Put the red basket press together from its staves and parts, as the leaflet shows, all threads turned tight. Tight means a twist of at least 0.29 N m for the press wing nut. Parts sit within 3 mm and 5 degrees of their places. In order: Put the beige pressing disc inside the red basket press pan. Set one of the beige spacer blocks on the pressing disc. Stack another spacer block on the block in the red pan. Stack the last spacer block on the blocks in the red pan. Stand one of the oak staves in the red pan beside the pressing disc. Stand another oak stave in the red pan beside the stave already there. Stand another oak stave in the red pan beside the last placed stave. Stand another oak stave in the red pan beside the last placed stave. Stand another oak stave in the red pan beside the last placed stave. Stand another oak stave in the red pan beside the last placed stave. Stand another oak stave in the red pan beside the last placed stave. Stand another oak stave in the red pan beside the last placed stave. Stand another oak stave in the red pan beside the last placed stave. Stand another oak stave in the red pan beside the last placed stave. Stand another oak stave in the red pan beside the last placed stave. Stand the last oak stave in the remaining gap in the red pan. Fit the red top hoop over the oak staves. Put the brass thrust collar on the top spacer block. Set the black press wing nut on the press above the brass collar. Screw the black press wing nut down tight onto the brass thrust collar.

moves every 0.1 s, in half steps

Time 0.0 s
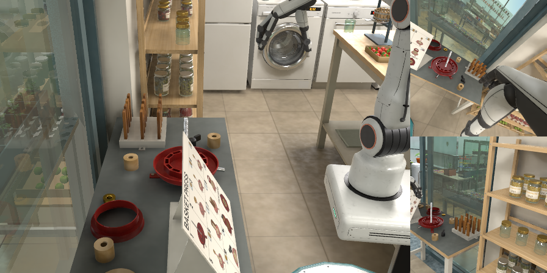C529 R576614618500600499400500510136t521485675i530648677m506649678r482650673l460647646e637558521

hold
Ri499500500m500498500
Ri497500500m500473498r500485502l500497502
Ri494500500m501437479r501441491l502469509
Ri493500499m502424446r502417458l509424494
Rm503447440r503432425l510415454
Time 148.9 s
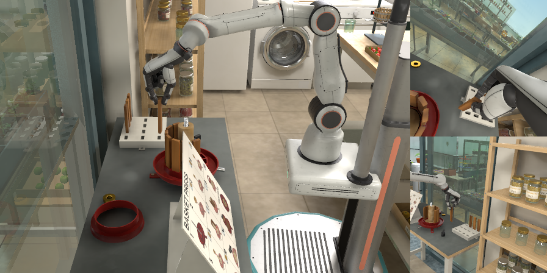C529 R469662601501600499401501515000t521551676i523578678m509564589r486560580l469559572e605584605

R602494463500512498500
R602492463500512498500
R599492461500514498500
R599494457500514498500
R589494444502514498500
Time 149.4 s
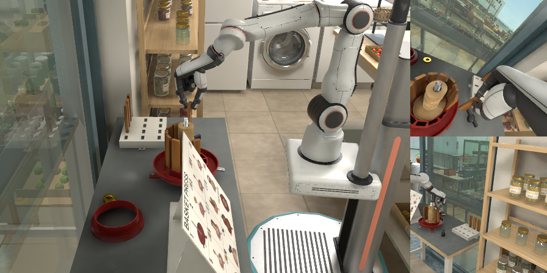C529 R496660590499600499404499528000t521551676i523578678m509564589r486560580l469559572e631584608

R573492431502516498500
R550494414500516498500
R530494403500514498500
R513496399500512498500
R502498405500512498500
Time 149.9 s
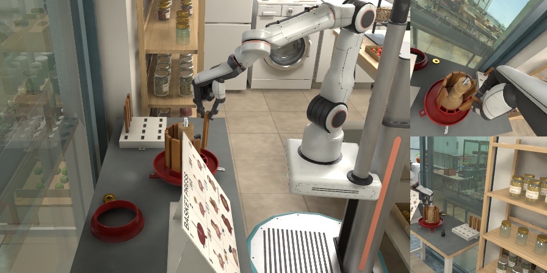C529 R509659568497600501409497541000t521551676i523578678m509564589r486560580l469559572e631584612

R499506423500510498500
R498514444498506498500
R498522470498502498500
R500528488
R502520498
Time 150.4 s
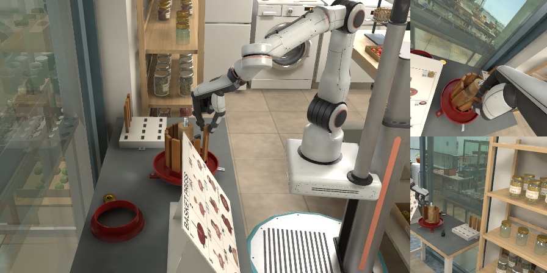C529 R509663555497600502411497546000t521551676i523578678m509564589r486560580l469559572e622583607

R502506502498500500500
R500498502
hold
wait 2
R501498504
R499498504
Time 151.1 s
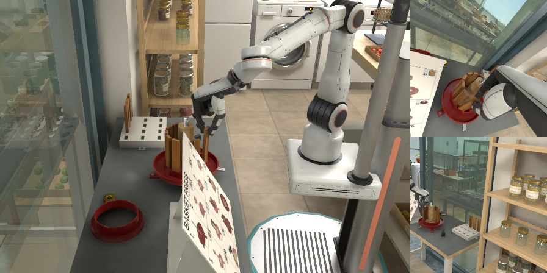C529 R509665554498600501411497546000t521551676i523578678m509564589r486560580l469559572e622583607

hold
hold
hold
R498500502500502498500
R494502503499504496500
R492504503497506496500
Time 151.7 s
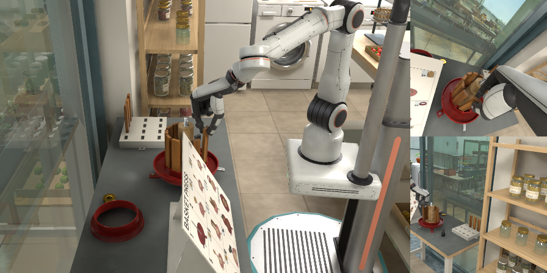C529 R508665555499600501412499548000t521551676i523578678m509564589r486560580l469559572e621583606

R490506503497506496500
R490506503497506496500
R496508503
R500510502
R502510502500500500500
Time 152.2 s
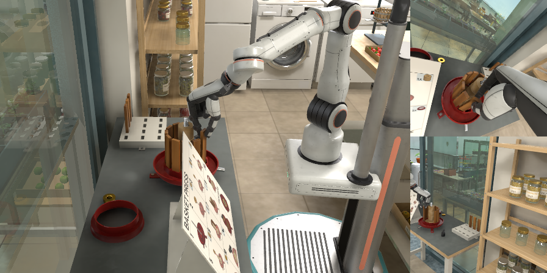C529 R506667555502600499414502551000t521551676i523578678m509564589r486560580l469559572e618583604

R500510502
R502510500503500504500
R504508499505500507500
R504508499505500509500
R502508502505500509500
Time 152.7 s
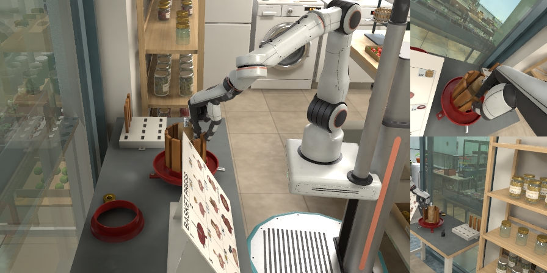C529 R506670555497600502414497551000t521551676i523578678m509564589r486560580l469559572e618583604

R504508501505500509500
R504508499505500509500
R504510499505500509500
R502510500505500509500
hold
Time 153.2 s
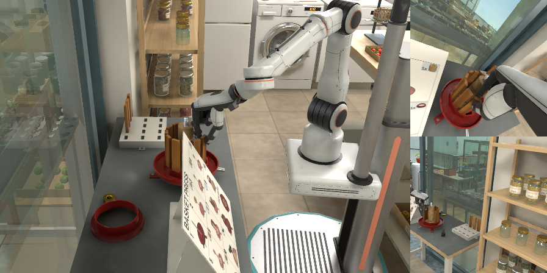C529 R506673554489599507415486551000t521551676i523579678m509564589r486560580l469559572e618583604

R502500502
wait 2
Rt501506498i501494498
Rt500502500i500498500
Rt500499500i500501500
Rt500498500i500501500
Rt500498500i500502500
R502500502t500498500i499503500
Rt500496500i499504500
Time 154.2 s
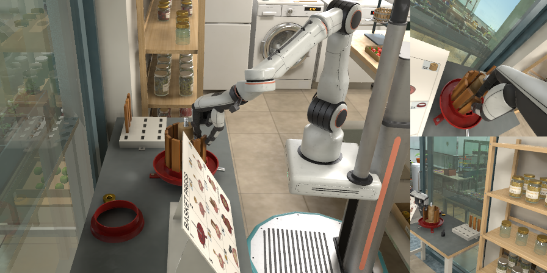C529 R507673554488599508415486551002t521549676i523581679m509564589r486560580l469559572e618583604

Rt500497500i499506499m500500503r500499502l500499502
Rt500499500m500496506r500498506l501496504
Ri500503500m500500507r500499505l501497507
R500494502m500500505r500496505l501499504
R498472502m500500503r500498504l501499503
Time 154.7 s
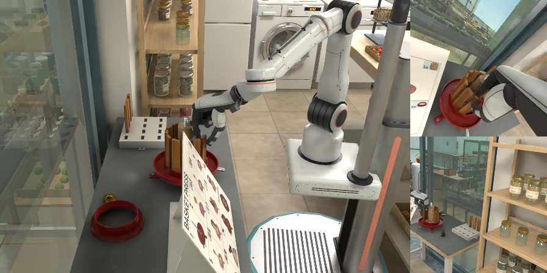C529 R507673554488599508415486551007t521546676i522586678m509562596r486558586l469556578e618583604

R499448504i499502500m500500503r500499504l501500502
R498434512500498500500i499501500m500500503r500501505l501500502
R496436525500496498500m499501505r500500503l500500502
R486454544498494498500i500499500m499500503r500500503l500500503
R477476562498492498500i501499500m499500503
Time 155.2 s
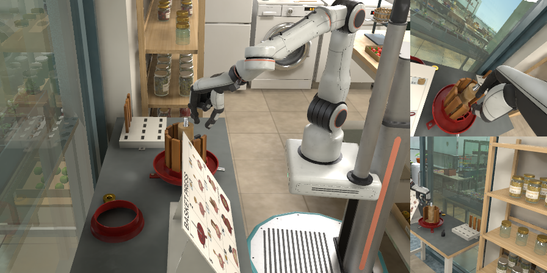C529 R505658559488599507413487548007t521546676i522588678m509562602r486557592l470555582e623583608

R470494583497488496500m499500503l501500502
R464504596497484496500l501500502
R456508600497484496500m500500502r500500501
R447508595500484498500m500500501
R437510590500484498500
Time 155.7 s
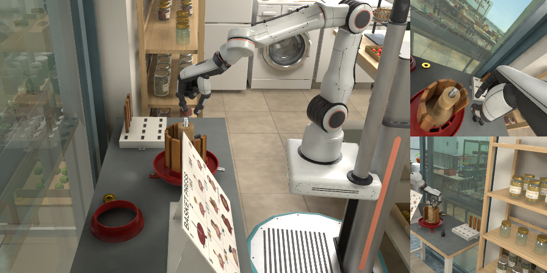C529 R494659583493600503407492535007t521546676i523587678m508562605r486557594l470555585e628583608

R429510581500484498500
R420510575500486498500
R415512567500486498500
R412512562500484498500
R410510560500484498500
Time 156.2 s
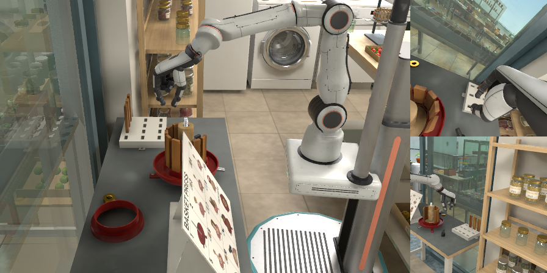C529 R474662600497600501403497522007t521546676i523587678m508562605r486557594l470555585e609584605

R410510560500486498500
R410512560500486498500
R412512560500486498500
R412512560500484498500m499500500
R414512557500484498500
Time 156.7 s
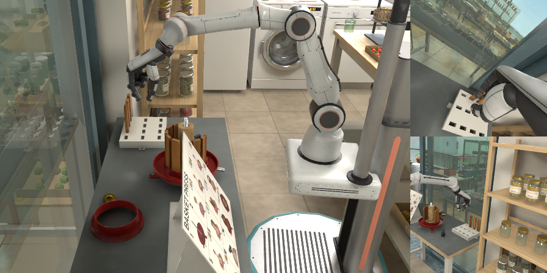C529 R450665616502600500400502508007t521546676i523587678m508562605r486557594l470555585e582592610

R419512553500486498500
R434514542500490500500i501500500m499500500
R450518532500492500500
R470526517
R487528506500498502500i501500500
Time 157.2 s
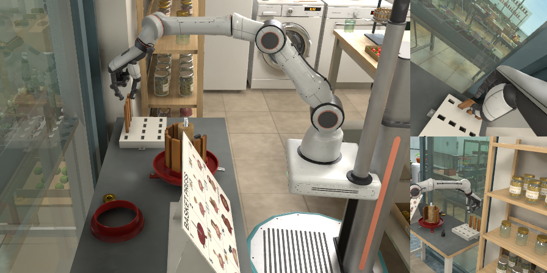C529 R431670628506600500400506497007t521546676i524587678m507562605r486557594l470555585e563605616

R498516502
hold
R502498500
hold
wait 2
R502498498
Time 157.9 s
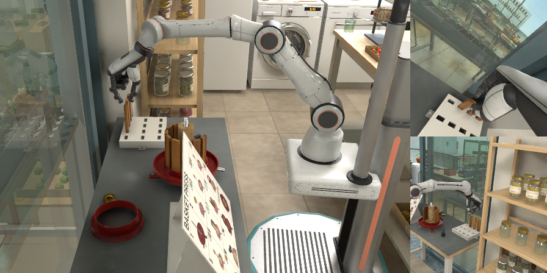C529 R431672628505600500400505496007t521546676i525586678m507562605r486557594l470555585e563605616

R504498497
hold
hold
hold
R500518500m499500500
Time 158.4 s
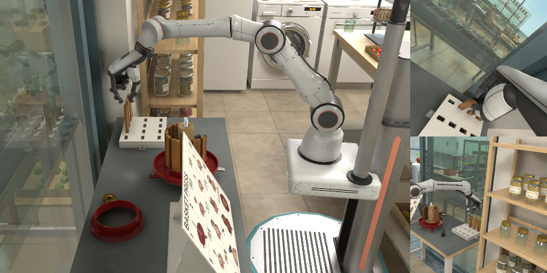C529 R431673628504600500400504496007t521546676i525586678m507562605r486557594l470555585e563605616

R498536500t501501500i500498500
R500542500t500504500i500496500
R502532500i500496500
R504518499t500503500i500496500
R502504502t500503500i500496500
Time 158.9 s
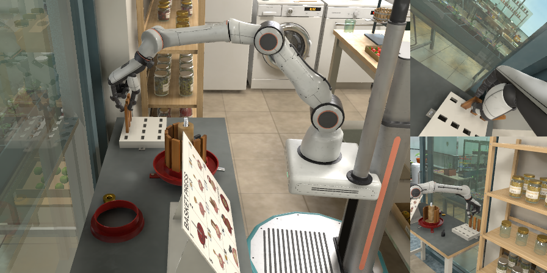C529 R430681628505600500400505496001t521550676i525582678m506562605r486557594l470555585e562606616

Rt500503500i500496500
Rt500499500i499499499m501500500
R502498500t501503499i500496498m501500499r500501498l500500499
R502494500t501508497i500493497m502500495r500500496l500500496
R502476500t501510497i500492497r500500496l501500496
R502454500m501500495r500500496l501501496
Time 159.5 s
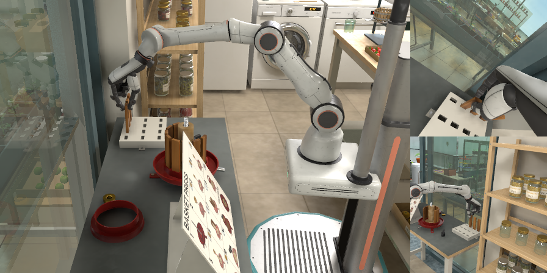C529 R430680628505600500400505496000t521551676i525579677m508562601r486557591l470555581e562606616

R502436500m501500496r500500496l501501496
R506432499m500500496r500500496
R513442494i500493498m501500496r499501496l500501497
R527458488m501500496r499501496l500501497
R547474475m501500496r500501496l500501497
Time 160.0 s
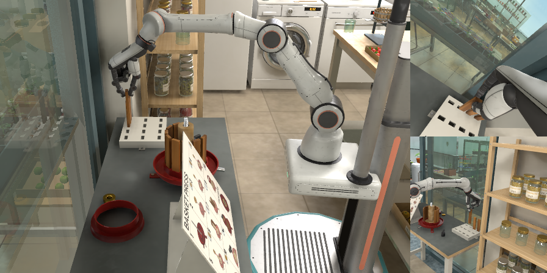C529 R433665627504600500400504496000t520552676i523579678m509563595r486557584l470557576e565603615

R567486464m500500496r500501496l500501497
R582492455498500502500i501492497m500500496
R590492452m500501497r499502498l500501498
R592492450
R592494450500500500500
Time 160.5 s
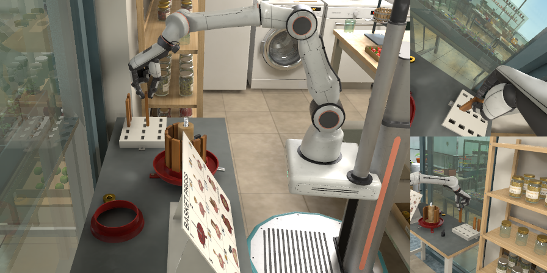C529 R455662615502600500400502496000t520552676i523579677m510564590r486559580l469559572e589589609

R592494452t501508498r500502499
R592492450
R592492450500498498500
R592492450
R592492450500500500500
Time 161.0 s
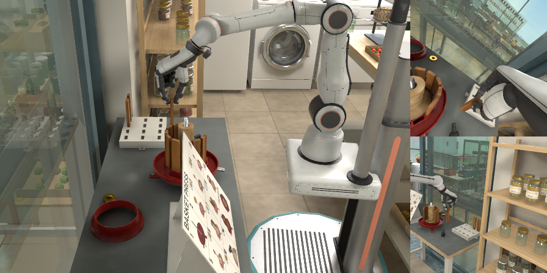C529 R479661601500600500400500496000t520551676i523579677m510564590r486561579l469559572e615583606

R592492450
R587492447498498498500
R580492440498498498500
R570492427
R556492417500500498500
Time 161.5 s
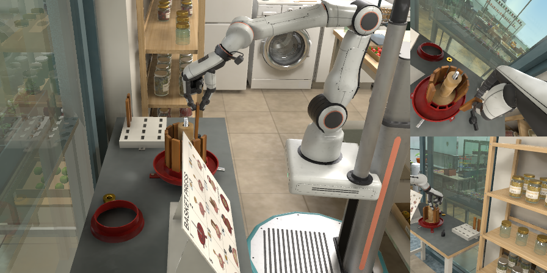C529 R502660585498600500400498496000t520551676i523579677m510564590r486561579l469559572e638585608

R539494411
R525496413498500498500
R516502429498498500500
R511512450
R506524473
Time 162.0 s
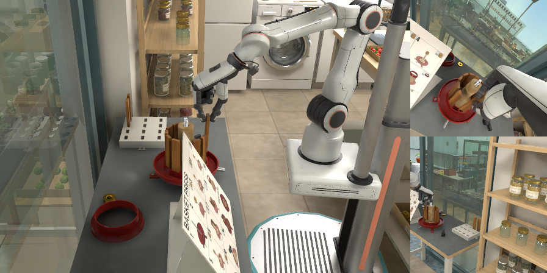C529 R510660565498600501400498496000t520551676i523579677m510564590r486561579l469559572e638585613

R502530490
R502520498
Rt500508498m500500499
hold
hold
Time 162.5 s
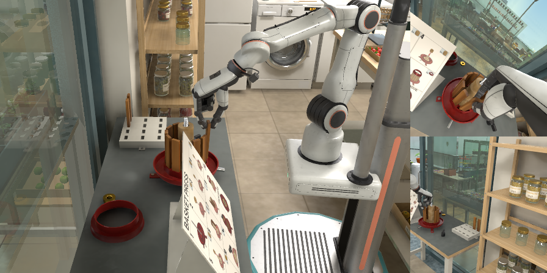C529 R510665563498600500400498496000t519552676i523579677m510564589r486561579l469559572e637585613

hold
hold
R500498502
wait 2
R498500502500504498500
R494502501500508498500
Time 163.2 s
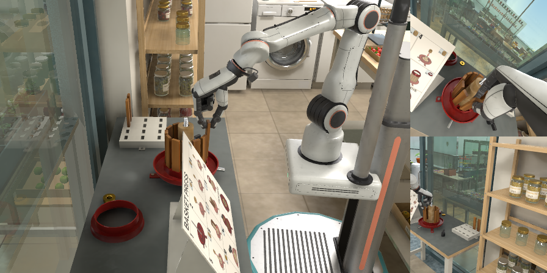C529 R510665564499600500400499498000t519552676i523579677m510564589r486561579l469559572e636585613

R494504499497512496500
R493504497497512496500
R493504497499512496500
R493504497499512496500
R494506499499510496500
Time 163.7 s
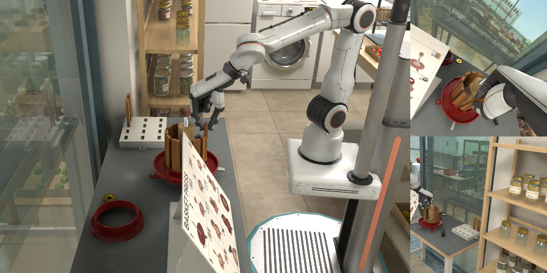C529 R508666563502600498400502508000t519552676i523579677m510564589r486561579l469559572e632584611

R498506500
R500508502
R502508502
R502508502
R500508502
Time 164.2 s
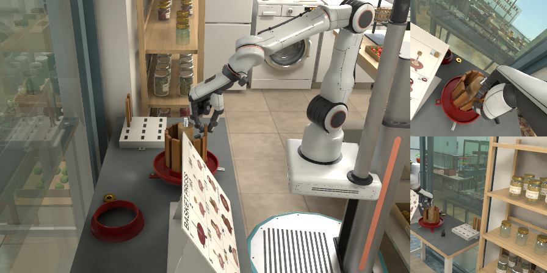C529 R508668562503600498401503510000t519551676i523579677m510564589r486561579l469559572e630584611

R500498502
hold
hold
hold
hold
hold
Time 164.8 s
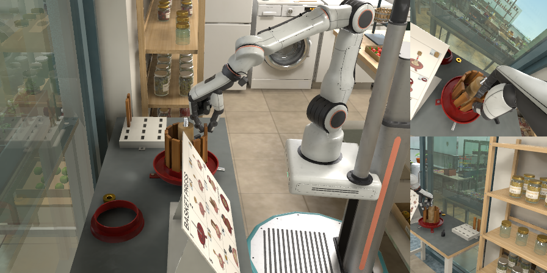C529 R508668562503600498401503510000t519551676i523578677m510564589r486561579l469559572e630584611

R500492502498500500500
R500488502498500498500
R500490502t501509497i501494498
hold
hold
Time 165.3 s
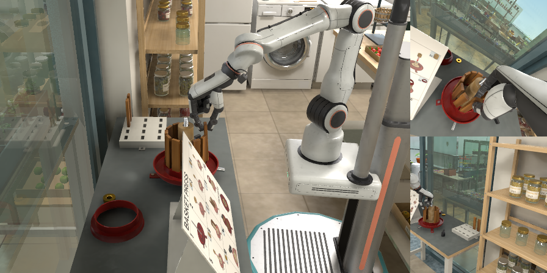C529 R508666562504600497401504510000t518552676i523579677m510564589r486561579l469559572e630584610

R502500502498502502500
R504500499499502506500
R506504499499502506500
R504508499
R502510502
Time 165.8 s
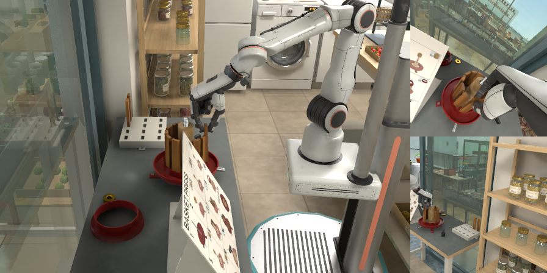C529 R508668562500600496401501512000t518552676i523579677m510564589r486561579l469559572e632584611

R500510502
R500510502500500502500
R502498502500500500500
hold
hold
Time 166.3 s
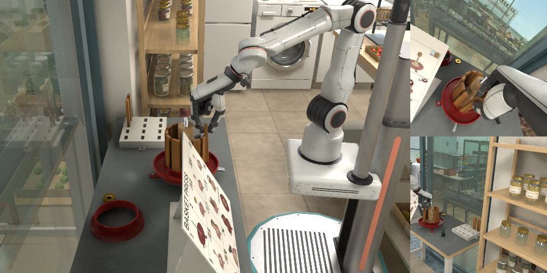C529 R508668562500600497401501511000t518552675i523579677m510564589r486561579l469559572e632584611

hold
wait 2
R498492500t503508498
R498488500
hold
R500496502
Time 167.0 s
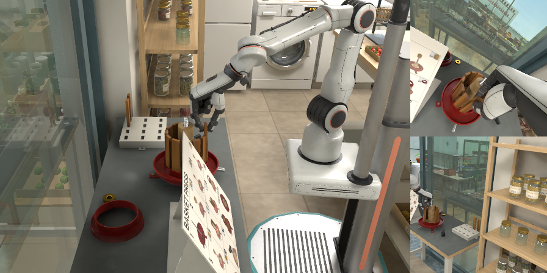C529 R508667562500600497401501511000t519552676i523579677m510564589r486561579l469559572e632584611

hold
hold
R502498502500500502500
R505502503501500508500
R507504503502500512500
R506508501
